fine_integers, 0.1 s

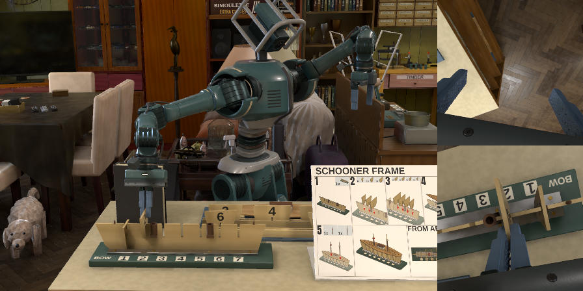R 206 -792 121, 21 -28 -94, -80 -60 0, 4. L 404 101 317, 0 0 -100, 0 100 0, 110. Base. Camera 1262 -1717 667, -63 74 -25, 76 65 -2
20632,-79166,12109,26295,-13241,4697,382,40443,10107,31740,-27,31406,-16,11000,0,0,0

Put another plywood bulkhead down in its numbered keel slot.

20590,-79232,10504,26314,-13244,4567,0,40458,10056,31747,-28,31407,-7,11000,7,-1,0
